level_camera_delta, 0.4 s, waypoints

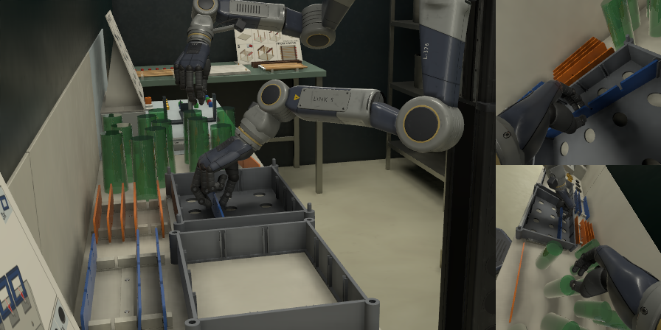R -127 283 1609, 0 100 0, -27 0 -96, 14, tips 15 32 125, 24 61 125, 6 61 125, -10 40 66, -21 39 60. L -78 427 1249, -8 100 1, 98 8 16, 14, tips 15 -32 124, 23 -62 125, 6 -62 125, -10 -40 65, -21 -39 59. Base. Camera 475, -1 27 96, 100 3 0

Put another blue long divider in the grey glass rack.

R500500500500500500499t500500500i500500500m500500500r500500499l499500500 L494452486500500500501t500500500i500500500m500500500r500500501l501500500 B500500500
